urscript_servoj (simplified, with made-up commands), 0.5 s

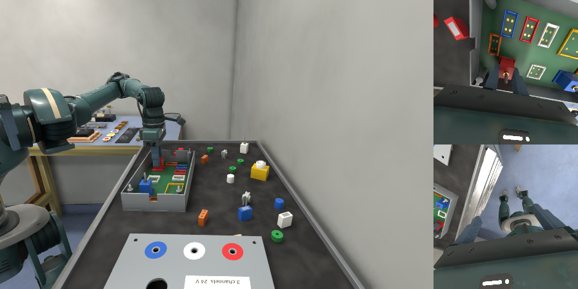R joints 127 7 -81 97 -52 97 -84, 282 48 1300, 0 1 -100, 0 -100 -1, 110. L joints 70 125 -64 135 -76 88 -124, 199 447 1125, 1 2 -100, 69 -72 0, 26. Torso joints 495. Base. Camera 799 80 1457, -63 69 -37, 73 68 3
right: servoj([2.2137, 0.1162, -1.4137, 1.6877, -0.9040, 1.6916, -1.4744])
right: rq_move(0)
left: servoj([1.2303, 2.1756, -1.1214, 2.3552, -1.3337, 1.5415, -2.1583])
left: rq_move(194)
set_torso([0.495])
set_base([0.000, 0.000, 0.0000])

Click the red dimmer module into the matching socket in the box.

right: servoj([2.2169, 0.1186, -1.4105, 1.6860, -0.9007, 1.6955, -1.4753])
left: servoj([1.2278, 2.1761, -1.1081, 2.3597, -1.3194, 1.5529, -2.1535])
left: rq_move(159)
set_torso([0.493])
